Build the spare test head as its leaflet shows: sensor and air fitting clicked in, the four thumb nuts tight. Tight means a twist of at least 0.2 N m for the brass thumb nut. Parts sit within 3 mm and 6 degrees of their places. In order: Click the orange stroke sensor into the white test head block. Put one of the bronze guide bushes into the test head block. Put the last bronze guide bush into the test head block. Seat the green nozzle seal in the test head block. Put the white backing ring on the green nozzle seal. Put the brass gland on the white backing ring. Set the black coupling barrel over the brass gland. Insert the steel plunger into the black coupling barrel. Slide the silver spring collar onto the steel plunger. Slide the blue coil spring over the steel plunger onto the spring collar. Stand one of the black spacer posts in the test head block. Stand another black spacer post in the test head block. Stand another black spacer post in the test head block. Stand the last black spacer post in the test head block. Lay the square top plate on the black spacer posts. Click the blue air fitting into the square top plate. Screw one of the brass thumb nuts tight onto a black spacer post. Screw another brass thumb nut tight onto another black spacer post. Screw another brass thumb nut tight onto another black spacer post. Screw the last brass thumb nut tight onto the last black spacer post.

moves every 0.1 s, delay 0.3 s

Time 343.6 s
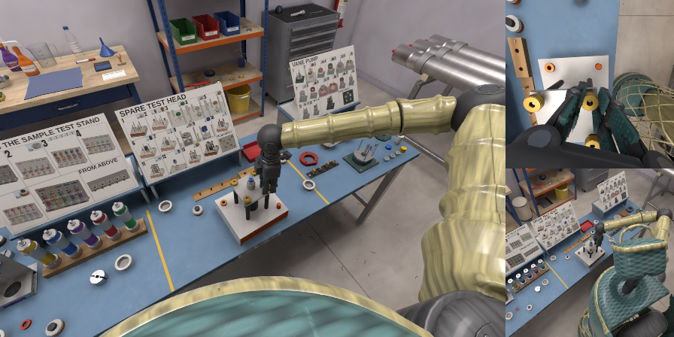C548 R511670383500600500516500401021e622573360 E484548

R500499499500500500515
R500499499500500500513
hold
hold
R499500500500496500500
R499500500500478500500e501502500
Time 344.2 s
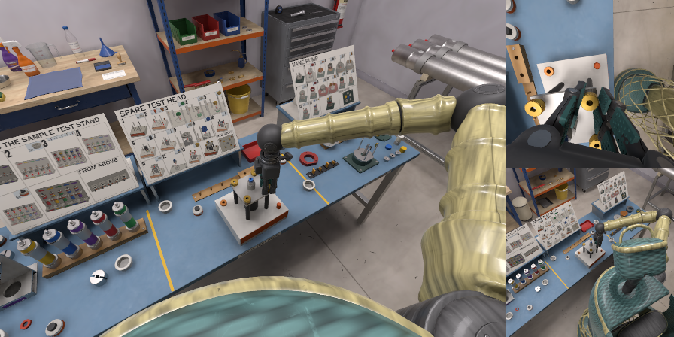C548 R511669383500600500515500401037e623573360 E484548

R499500500500459500500
R500500500500451500500e498496501
R500499500500449500500
R500500499500448500500e499496501
R499500499500449500500
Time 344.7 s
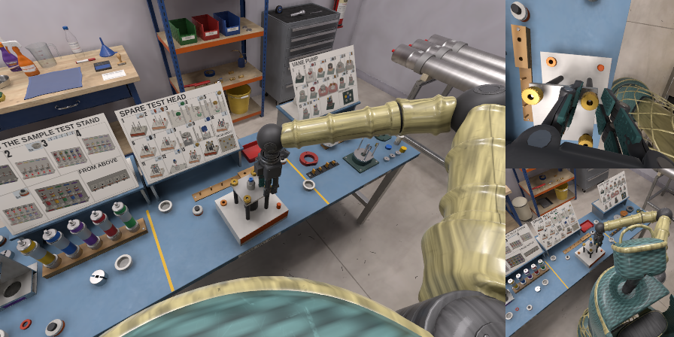C548 R511669383500600500554500416034e622572360 E484548

R499500500500449500500e498498501
R499499500500448499500
R500499500500448499500e498496502
R500499500500449500500
R500500499500449500500e500497500
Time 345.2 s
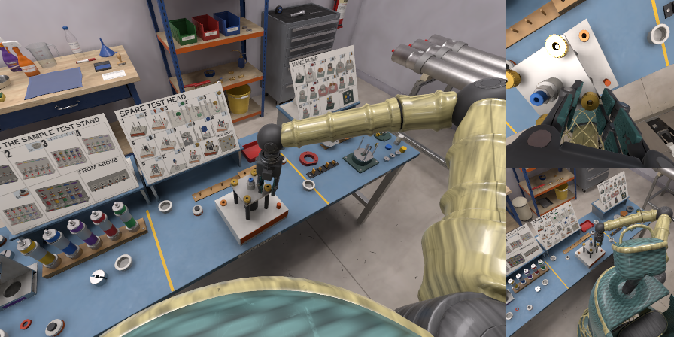C548 R511669383500600500600500498034e621569361 E484548

R500500499500449500500
R500500500500449500500e498496501
R499499500500449500500
R499500500500448500500e498497501
R499499500500448499500
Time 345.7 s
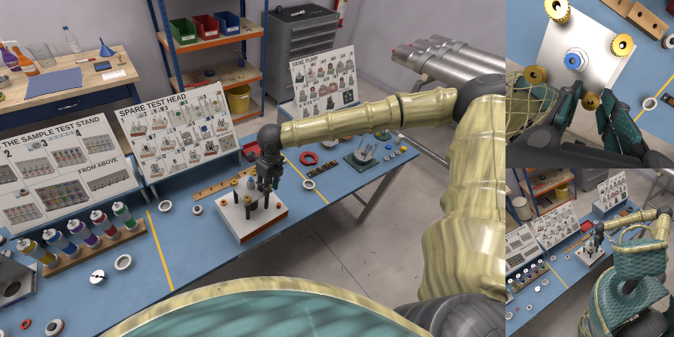C548 R511669383500600500557500582035e621567361 E484548

R500500499500449499500e498498501
R500499500500449500500
R500500500500449500500e499497501
R499499500500449500500
R499500499500448500500e498497501
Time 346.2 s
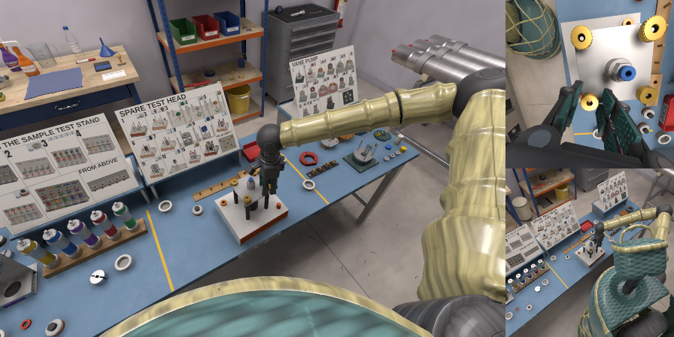C548 R511669383500600500463500593034e620565361 E484548

R499499499500448500500
R500500499500449499500e499497501
R500499500500453499500
R500500500500471500500
R499499500500489500500
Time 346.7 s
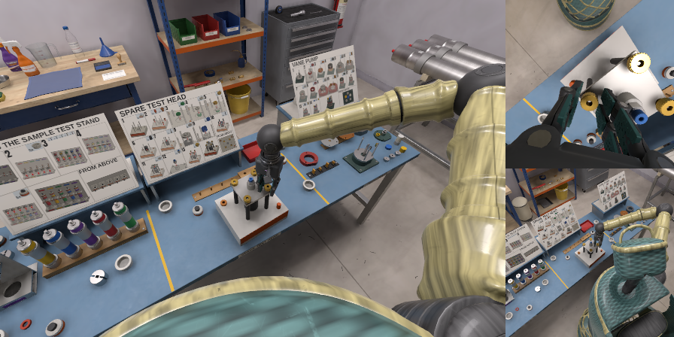C548 R511669383500600500402500521034e619563362 E484548

hold
R500500500500501500478
Re502504499
hold
hold
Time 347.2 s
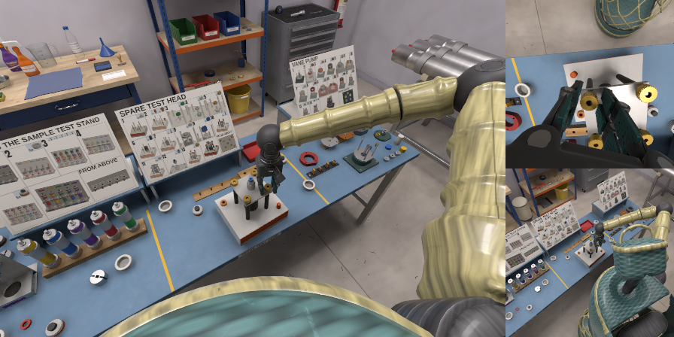C548 R511669383500600501401500484035e618562362 E484548

hold
hold
R499500500500521500500
R499500500500543500500e501504500
R499500499500551500500
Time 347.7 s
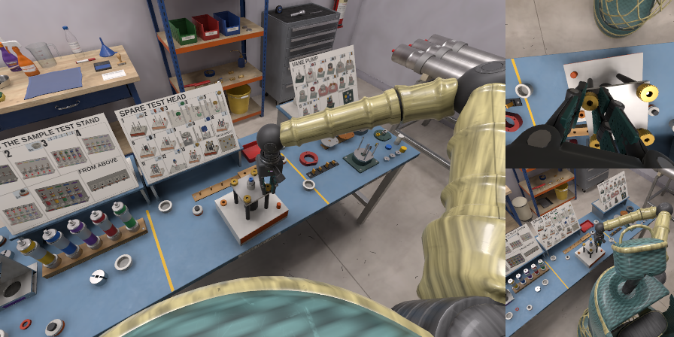C548 R511669383500600501401500485021e619562362 E484548

R500500499500551500500e503505499
R499500499500551500500
R499500499500551500500e503506499
R499500499500552500500
R499500499501552500500e503505499
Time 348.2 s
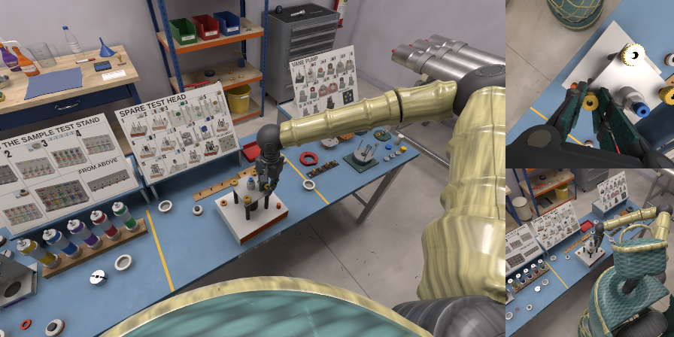C548 R511669383500600500427500569021e619564362 E484548

R499500499501551500500
R499500499501551501500e503505499
R499500499501552501500
R499500499501551500500e503505499
R499500499500551500500
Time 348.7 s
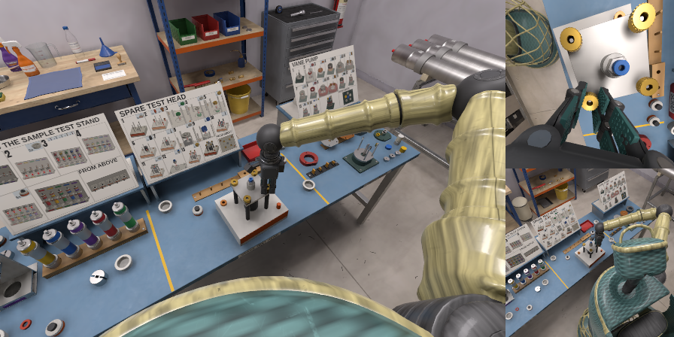C548 R511670383500600500517500599021e620567361 E484548

R499500499501551500500e503505499
R499500499501551500500
R499500499500552500500e502506499
R499500499500552500500
R499500499501551500500e502506499
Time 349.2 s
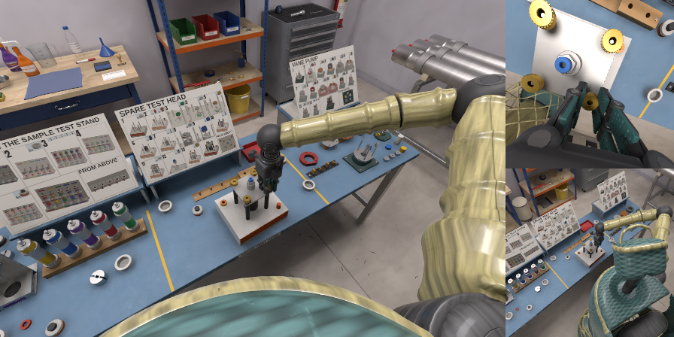C548 R511670383500600500591500541021e621569361 E484548

R499500499501551500500
R499500499500551500500e502505499
R499500499500552500500
R499500499501552500500e503505499
R499500499500551500500
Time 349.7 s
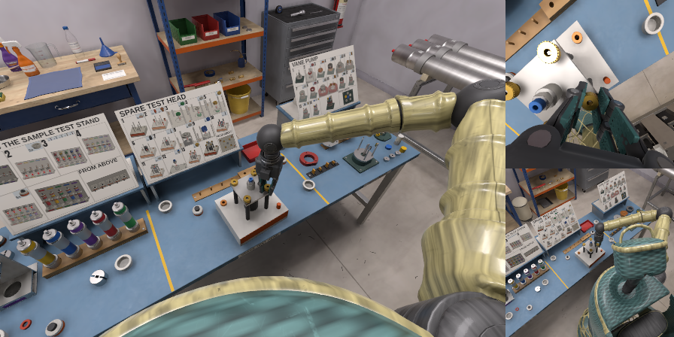C548 R511669383500600500585500447021e622571360 E484548

R499500499500547500500e503505499
R499500499501530500500
hold
hold
hold
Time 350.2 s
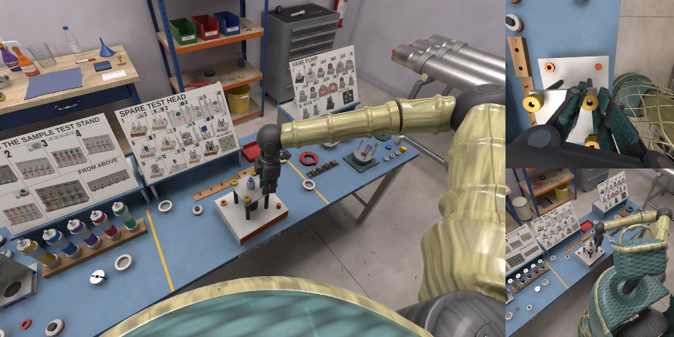C548 R511669383500600500517500401021e623574360 E484548

R499500499500500500515
R499500499500500500513
hold
R500499500
R500499500500488500500
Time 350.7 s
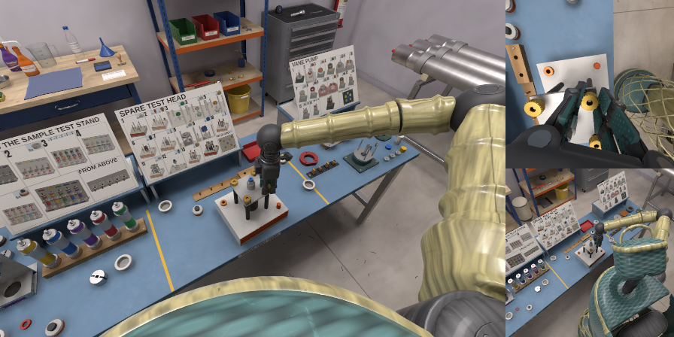C548 R511670383500600500515500401037e623574360 E484548

R500500500500467500500e500498501
R499500500500453500500
R499499500500449500500e498497501
R500499500500449500500
R500500499500449500500e500497501
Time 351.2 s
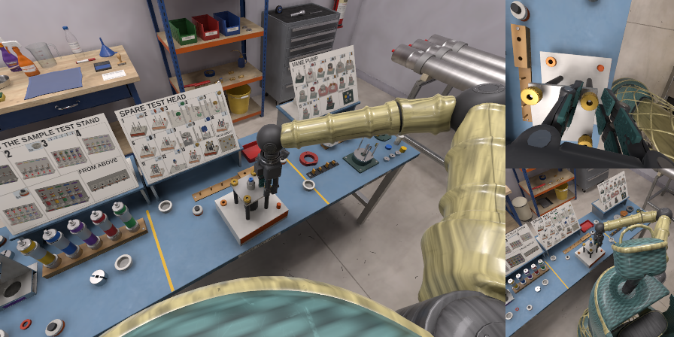C548 R511670383500600500555500416034e622572360 E484548

R500500500500448500500
R499500500500448500500e498497501
R499499500500448500500
R500499499500449499500e498496502
R500499500500449499500
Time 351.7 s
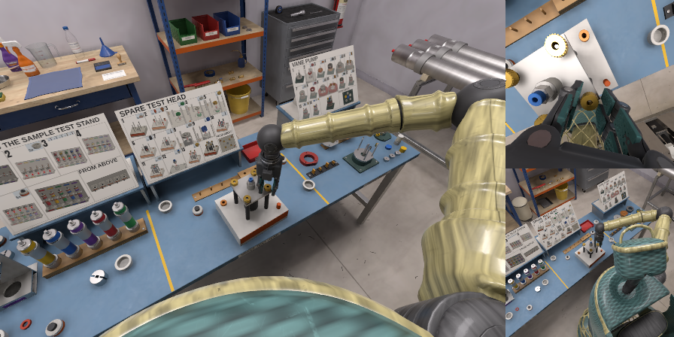C548 R511670383500600500600500500034e622570360 E484548

R500500500500449500500e499497501
R500500500500449500500
R500500499500449500500e499497501
R499499500500449500500
R499500500500449500500e498497501
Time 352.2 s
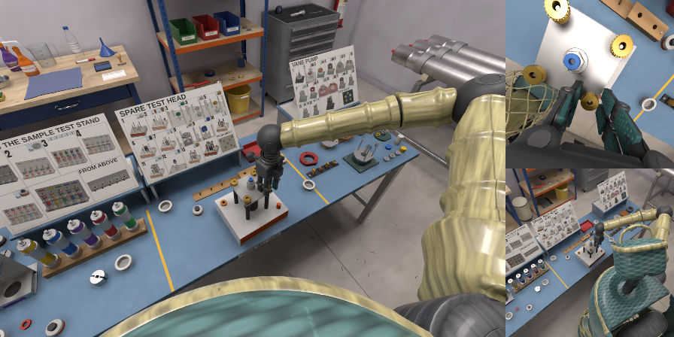C548 R511670383500600500556500583034e621568361 E484548

R499499500500449499500
R500500499500448499500e498497501
R500499499500448500500
R500500499499449500500e499497501
R499499500500449500500e498498501
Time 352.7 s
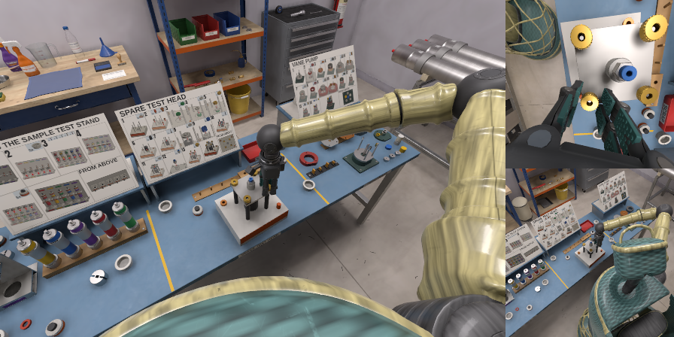C548 R511670383500600500462500593034e620565361 E484548

R499500500500449500500
R499500500500448500500e498496501
R499499500500448500500e499498501
R500499499500461500500
R500499500500481500500
